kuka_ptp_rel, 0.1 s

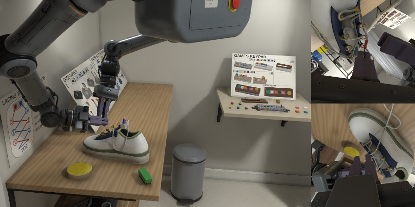R joints 56 12 -85 63 -65 3 146, 420 34 154, -29 43 -85, -28 -89 -36, 13. L joints 47 31 -96 62 -35 55 -41, 366 56 151, -32 -91 -27, 51 -41 76, 2. Torso joints 645. Base. Camera -542 642 648, 68 -64 -36, -68 -73 3

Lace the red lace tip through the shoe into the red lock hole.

R: PTP_REL {A1 -0.01, A2 -0.48, A3 -0.23, A4 0.02, A5 0.14, A6 -0.72, A7 0.23}
L: PTP_REL {A1 -1.08, A2 1.57, A3 0.83, A4 1.74, A5 2.11, A6 -1.66, A7 -1.92}
L: GRIP(1.4)
